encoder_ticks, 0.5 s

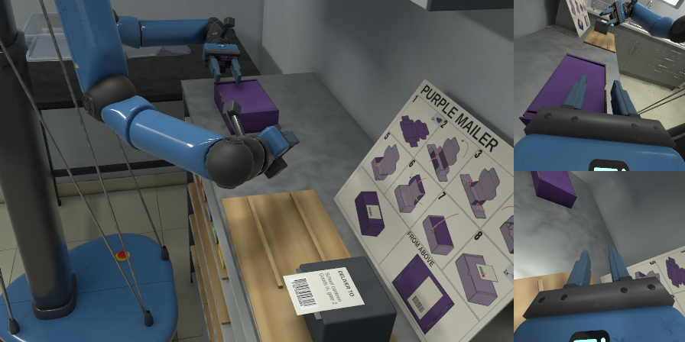R joints 56 8 89 72 -107 39, 443 -397 136, 62 71 -33, 63 -20 75, 35. L joints 7 -2 89 76 -96 92, 421 42 95, 1 -97 -23, -99 -4 11, 46. Torso joints 749. Base. Camera 169 -1210 637, 22 81 -55, 97 -24 4
2691,2140,3059,2864,833,2490,35,2130,2026,3064,2914,960,3098,46,749,0,0,2048

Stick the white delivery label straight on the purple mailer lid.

2845,2200,2944,2884,913,2239,35,2159,2192,3038,2706,890,3128,16,750,0,0,2048
